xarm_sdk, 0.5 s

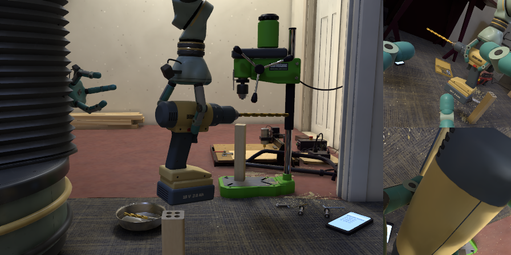R 390 -408 340, -4 3 -100, 26 97 2, 55, tips 0 -30 148, 32 23 146, -29 23 147. L 415 -24 407, 44 -89 14, -53 -13 84, 76, tips 0 46 146, 40 -23 146, -40 -23 146. Camera -153 -961 458, 70 70 -16, 70 -71 -1
right.set_servo_cartesian([389.9, -408.5, 340.1, 178.8, -2.8, 165.2])
right.set_gripper_position(329)
right.move_thumb(0.0, -30.4, 148.4)
right.move_index(31.8, 22.8, 146.5)
right.move_middle(-28.6, 23.3, 146.8)
left.set_servo_cartesian([415.4, -23.9, 406.8, 80.4, -31.8, 31.3])
left.set_gripper_position(457)
left.move_thumb(0.0, 45.9, 146.3)
left.move_index(40.0, -23.0, 146.3)
left.move_middle(-40.3, -23.5, 146.3)

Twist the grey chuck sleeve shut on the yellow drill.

right.set_servo_cartesian([392.4, -464.7, 285.2, 182.9, -0.9, 130.0])
right.set_gripper_position(241)
right.move_thumb(0.0, -3.3, 137.0)
right.move_index(24.3, 9.7, 144.6)
right.move_middle(-24.1, 10.5, 145.2)
left.set_servo_cartesian([415.1, -24.0, 406.9, 80.2, -31.8, 31.4])
left.move_thumb(0.0, 45.5, 146.3)
left.move_index(39.7, -23.3, 145.8)
left.move_middle(-40.3, -23.7, 147.0)
